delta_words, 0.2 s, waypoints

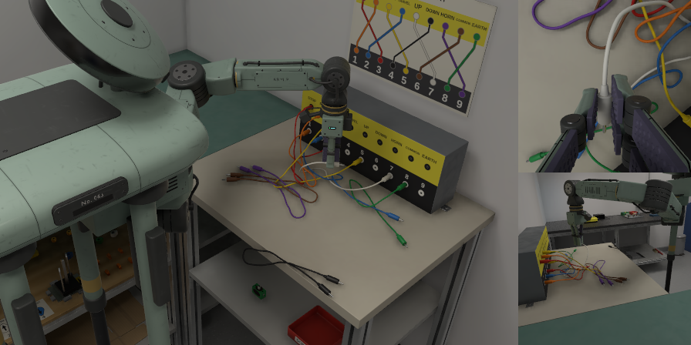R 216 867 1297, 5 100 -2, 16 1 99, 12. Base. Camera 997, 2 58 82, 100 -3 0

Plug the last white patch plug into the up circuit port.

R right 20 up 17 away 30 ccw 24 close 12 B500500500
